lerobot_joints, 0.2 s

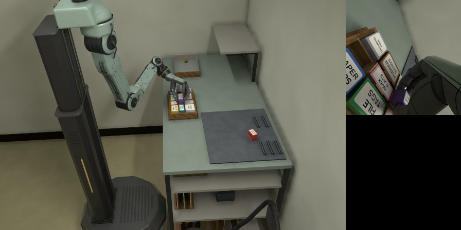R joints -60 9 97 -53 -103 35, 437 272 80, 6 -55 -83, 100 -1 7, 27, tips 19 33 149, 31 78 150, 8 79 150, -14 51 68. Torso joints 716. Base. Camera 359 -1313 1178, 1 79 -61, 100 -5 -5
{"j1.pos": -60.0, "j2.pos": 9.3, "j3.pos": 96.6, "j4.pos": -53.3, "j5.pos": -103.3, "j6.pos": 35.4, "grip.pos": 23, "thumb_x.pos": 19.4, "thumb_y.pos": 32.8, "thumb_z.pos": 148.7, "index_x.pos": 30.8, "index_y.pos": 78.5, "index_z.pos": 149.9, "middle_x.pos": 8.2, "middle_y.pos": 79.3, "middle_z.pos": 149.7, "ring_x.pos": -13.7, "ring_y.pos": 51.5, "ring_z.pos": 67.7, "t1.pos": 716.3, "forward.pos": 0.0, "left.pos": 0.0, "turn_left.pos": 0.0}

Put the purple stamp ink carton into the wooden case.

{"j1.pos": -59.4, "j2.pos": 8.4, "j3.pos": 98.2, "j4.pos": -52.1, "j5.pos": -102.3, "j6.pos": 36.3, "grip.pos": 10, "thumb_x.pos": 20.0, "thumb_y.pos": 40.6, "thumb_z.pos": 147.1, "index_x.pos": 30.7, "index_y.pos": 74.4, "index_z.pos": 149.0, "middle_x.pos": 8.0, "middle_y.pos": 75.5, "middle_z.pos": 148.5, "ring_x.pos": -13.7, "ring_y.pos": 50.7, "ring_z.pos": 68.2, "t1.pos": 716.4, "forward.pos": 0.0, "left.pos": 0.0, "turn_left.pos": 0.0}
